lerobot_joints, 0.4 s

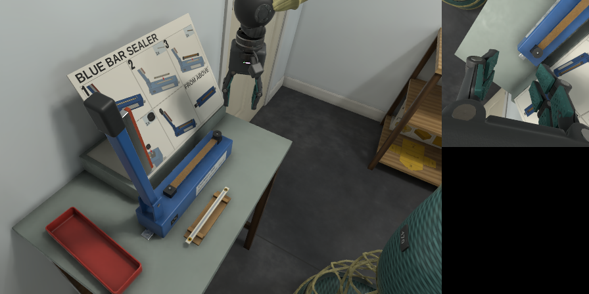R joints 152 26 35 108 -39 -66 114, 668 -142 214, -1 0 -100, 95 32 0, 60. Torso joints 459. Camera 503 452 657, 23 -66 -72, -91 -40 8
{"j1.pos": 151.8, "j2.pos": 25.8, "j3.pos": 34.6, "j4.pos": 107.7, "j5.pos": -39.4, "j6.pos": -66.4, "j7.pos": 114.1, "grip.pos": 54, "t1.pos": 458.8}

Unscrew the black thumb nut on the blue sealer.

{"j1.pos": 151.3, "j2.pos": 15.0, "j3.pos": 26.1, "j4.pos": 104.1, "j5.pos": -29.2, "j6.pos": -57.9, "j7.pos": 150.1, "grip.pos": 54, "t1.pos": 458.7}
